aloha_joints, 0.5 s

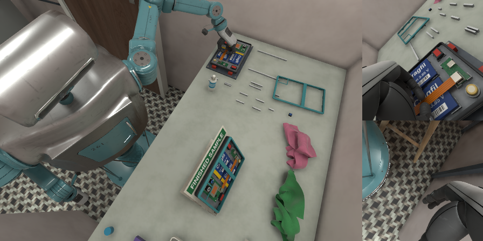R joints -44 15 0 130 -1 -73 2, 92 -304 582, -58 -24 -78, 79 5 -61, 96, tips 15 -12 123, 21 106 124, 4 106 125. L joints 91 141 -99 89 128 -45 -48, 126 712 867, -1 1 -100, -94 -35 1, 1, tips 18 -34 106, 18 -57 108, 6 -44 70. Torso joints 197. Base. Camera 506 53 1544, -33 29 -90, 68 73 -2
[1.580, 2.456, -1.725, 1.550, 2.229, -0.784, -0.846, 0.01, 0.018, -0.034, 0.106, 0.018, -0.057, 0.108, 0.006, -0.044, 0.070, -0.769, 0.259, 0.000, 2.272, -0.021, -1.278, 0.042, 1.00, 0.015, -0.012, 0.123, 0.021, 0.106, 0.124, 0.004, 0.106, 0.125, 0.197, 0.000, 0.000, 0.000]

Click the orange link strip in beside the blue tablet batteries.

[1.579, 2.455, -1.725, 1.550, 2.229, -0.782, -0.845, 0.11, 0.017, -0.027, 0.107, 0.018, -0.064, 0.107, 0.006, -0.044, 0.070, -0.769, 0.259, 0.001, 2.271, -0.021, -1.277, 0.042, 1.00, 0.015, -0.012, 0.123, 0.021, 0.106, 0.124, 0.004, 0.106, 0.125, 0.198, 0.000, 0.000, 0.000]
